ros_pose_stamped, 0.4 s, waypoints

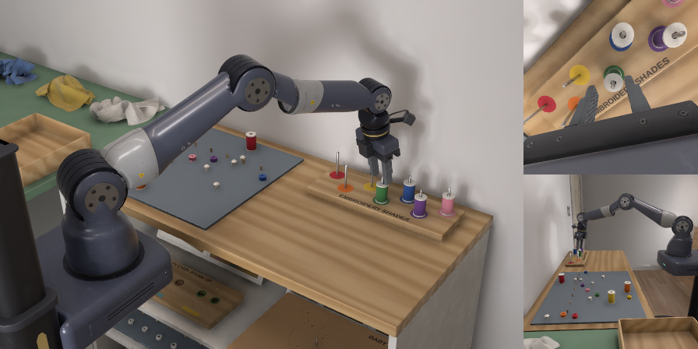R 700 -291 94, 16 -8 -98, -41 -91 1, 41. Base. Camera -700 -991 1009, 69 52 -51, 59 -80 -3
pose: {position: {x: 0.7005, y: -0.2906, z: 0.0943}, orientation: {x: 0.974, y: -0.206, z: 0.089, w: 0.022}}
gripper: {position: 0.0412}
base: {forward: 0.0000, left: 0.0000, turn_left: 0.000}

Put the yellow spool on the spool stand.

pose: {position: {x: 0.6799, y: -0.2219, z: 0.1266}, orientation: {x: 0.985, y: -0.146, z: 0.091, w: 0.016}}
base: {forward: 0.0001, left: -0.0001, turn_left: 0.000}
